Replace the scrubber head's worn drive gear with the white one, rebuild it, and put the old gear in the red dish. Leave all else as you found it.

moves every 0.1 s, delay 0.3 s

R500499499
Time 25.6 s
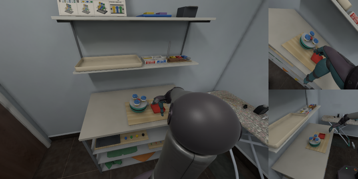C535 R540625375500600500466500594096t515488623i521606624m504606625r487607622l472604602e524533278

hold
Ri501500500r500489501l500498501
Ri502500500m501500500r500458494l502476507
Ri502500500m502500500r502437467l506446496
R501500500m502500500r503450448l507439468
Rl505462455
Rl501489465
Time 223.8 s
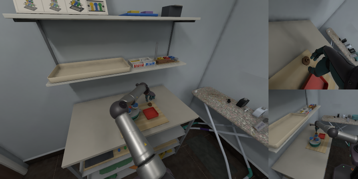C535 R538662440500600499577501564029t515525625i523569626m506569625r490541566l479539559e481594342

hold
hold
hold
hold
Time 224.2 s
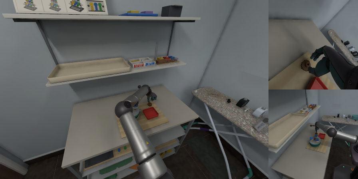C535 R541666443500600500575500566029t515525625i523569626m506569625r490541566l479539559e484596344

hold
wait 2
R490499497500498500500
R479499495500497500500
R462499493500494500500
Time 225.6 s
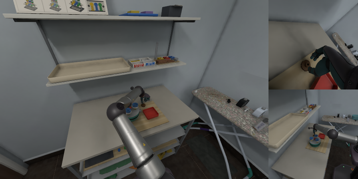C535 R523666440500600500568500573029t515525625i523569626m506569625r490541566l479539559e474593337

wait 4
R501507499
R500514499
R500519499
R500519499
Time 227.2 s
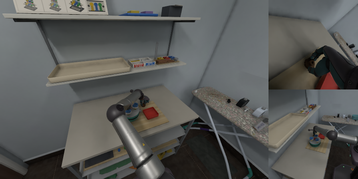C535 R522674439500600500568500573029t515525625i523569626m506569625r490541566l479539559e474597338

Rt500505500i500495499m500495500
Rt500503499i500497499m500498499
Rt501509497i500495499m500495498r500500498l500500498
Rt502515495i499493498m500493497r500500497l501500497
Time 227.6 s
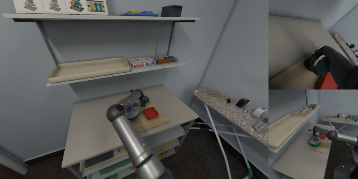C535 R522674439500600500568500573016t515531625i523561626m506562625r490541566l479539559e474597338

Rt502515495i499492497
Rt501515495i498491497m499493497r500500497l501501497
Rr500500497
Rm499493497l500500498
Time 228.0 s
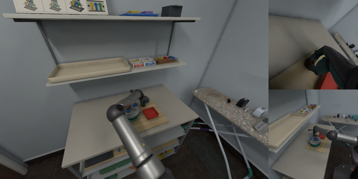C535 R522674439500600500568500573012t515533624i524560625m507560625r490540563l479539557e474597338

Rt502515495r500500497l500500498
hold
Rt502516495m500492497r500501497l500501498
Ri498490497l500501498
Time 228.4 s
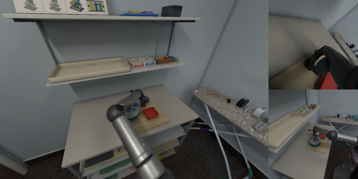C535 R522674439500600500568500573012t515533624i524560625m506560625r490540560l479540554e474597338

R501495499t502517495e499501500
R501486498t503518494r499501499l500501499e499496498
R505477489e497484492
R512469476r500501499e495472485
R519471460r500501499e494462478
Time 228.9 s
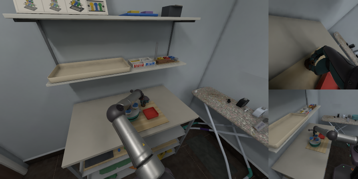C535 R523673439500600500568500573011t515533624i523560626m506559625r490541557l478541551e473597338

R526478448e495458474
R528488442e498458474
R528494443t502519493i498489496m500491496e502461476
R523498451e504468481
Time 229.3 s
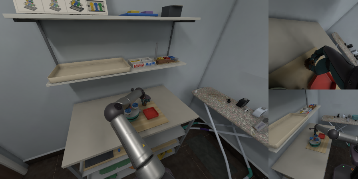C535 R526665432500600500568500573011t515533624i523560626m506559625r490542556l478542551e472586332

R518500464t502520493i498488496e505477487
R511501477e504487493
R506501488e502494497
Re501499499
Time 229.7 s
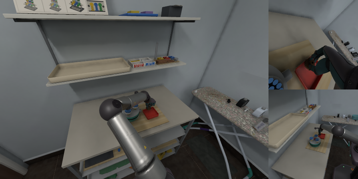C535 R534663415500600500568500573011t515533624i523560626m506559625r490543556l478542551e472574325

hold
hold
hold
hold
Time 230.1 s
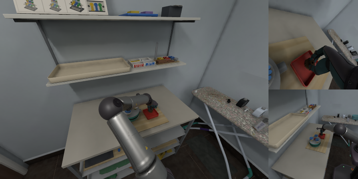C535 R536663410500600500568500573011t515533624i524560626m506559625r490543556l478542551e473572324

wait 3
R505508499
R508517499
R508524499
R505525500
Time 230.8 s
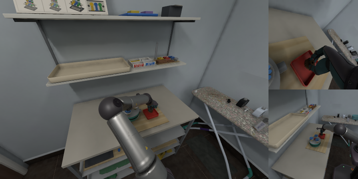C535 R536663410500600500568500573011t515533624i524560626m506559625r490543556l478542551e473572324

R502520500
R501514499t502515495i498491497m500493497
R501507499t501505499i499497499m500498499
R501503499t500499500i500501500m500501500
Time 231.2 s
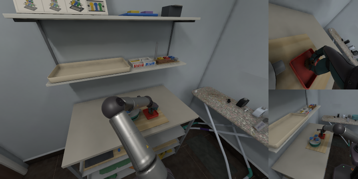C535 R538671410500600500568500573011t515533624i524560626m506559625r490543556l478542551e475575328

Rt500497500i500503500m500503500
Rt500496500i500505500m500505500
Rt500492500i500510500m500509500r500500503l500500503
Rt500494500i500507500r500499504l500499503
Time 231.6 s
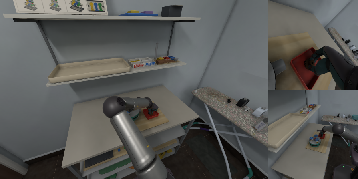C535 R538673410500600500568500573015t515531624i524562626m506561625r490543556l478542551e475575328

Rm500504500r500498507l501498506
Rr500499504
Ri500499500r500501503l500500503
Rr500500502l500500502
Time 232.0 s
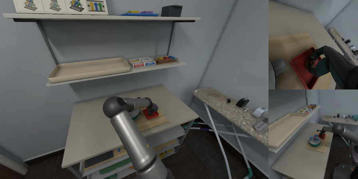C535 R538673410500600500568500573030t515524624i524570626m506570625r490541560l478540555e475575328

Rr500500502
hold
Rr500499501l500500501
Rr500499501
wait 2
R501491499
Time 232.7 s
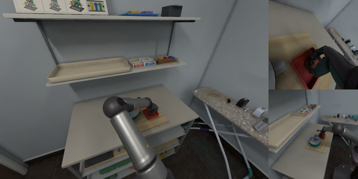C535 R538673410500600500568500573030t515524624i523569626m506570625r490540566l478540559e475575328

R501480499
R500462499
R500447499t500495500i500506500m500506500e495483482
R500437499t500485500i500515500m500515500e496480479
R501433498500498501500e500476477
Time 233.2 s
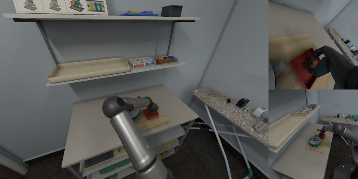C535 R538668410500600500568500573030t515524624i523569626m506570625r490540566l478540559e475573326

R503434493500491501500
R505439486500481500500t500498500m500502500
R509452475499469500500t500488500i500512500m500512500
R510467467499459500500t501478499i500522499m500522500
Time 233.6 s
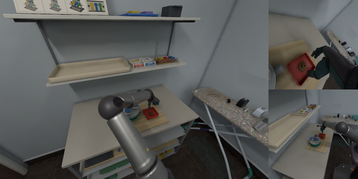C535 R538648410500600500566500575059t515510624i524583626m506584625r490540566l478540559e475565319

R511478462500452501500
R510482462501450500500e586455458
R509483465501453500500t500497499e566472467
R507485470501459500500
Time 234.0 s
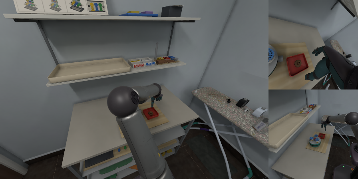C535 R540636401499600498533502595096t515490624i524604625m506603626r490540566l478540559e496544306

R505490478501469500500
R504493484501478500500
hold
R502498495500494500500
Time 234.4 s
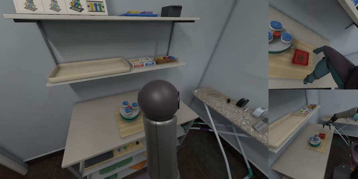C535 R543631391500600499486501599096t515488623i523604625m506606625r490540566l478540559e514537296

hold
hold
hold
hold
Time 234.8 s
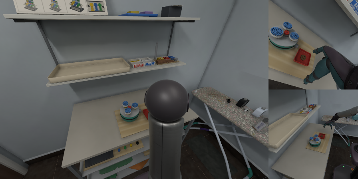C535 R543630389500600500475500597096t515487623i523604625m506606625r490540566l478540559e516536295

hold
hold
hold
hold
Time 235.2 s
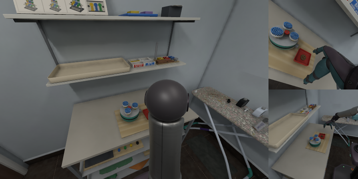C535 R543630389500600500475500597096t515487623i523604625m506606625r490540566l478540559e516536296

hold
hold
hold
hold
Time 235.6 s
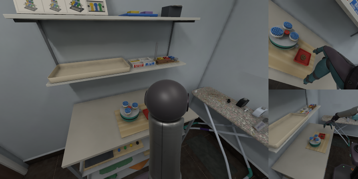C535 R543630389500600500475500597096t515487623i523604625m506606625r490540566l478540559e516536296

hold
hold
hold
hold
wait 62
done
